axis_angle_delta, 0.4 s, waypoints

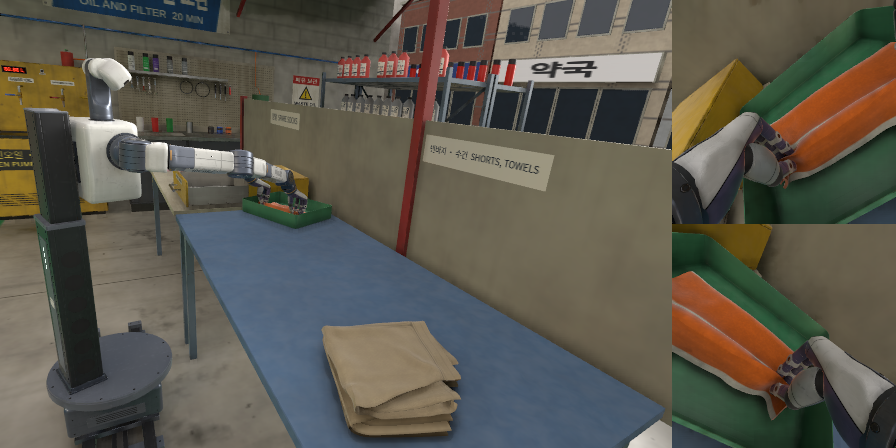R 795 -216 48, 6 5 -100, 99 10 6, 5, tips 18 31 125, 22 51 126, 3 50 127, -13 47 122, -27 49 110. L 780 4 47, 6 -5 -100, -100 -2 -6, 5, tips 16 -31 125, 21 -50 126, 3 -50 127, -13 -48 122, -28 -49 109. Base. Camera -447 -1544 580, 73 62 -30, 67 -74 8

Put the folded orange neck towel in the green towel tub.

right position: 0.2 -0.1 -1.0; rotation: -0.03 0.87 -0.48 0.9; gripper: 0.0; thumb: 0.2 4.0 -1.9; index: -0.4 -2.4 -1.3; middle: 0.2 -1.4 -0.7; ring: 0.0 -0.1 0.0; little: 0.0 0.0 0.0
left position: 0.3 0.1 -1.0; rotation: -0.08 1.00 -0.01 0.8; gripper: 0.0; thumb: 0.4 -4.0 -1.9; index: -0.3 2.4 -1.2; middle: 0.3 1.4 -0.8; ring: 0.0 0.1 -0.1; little: 0.0 0.0 0.0
base: 0.0 0.0 0.0
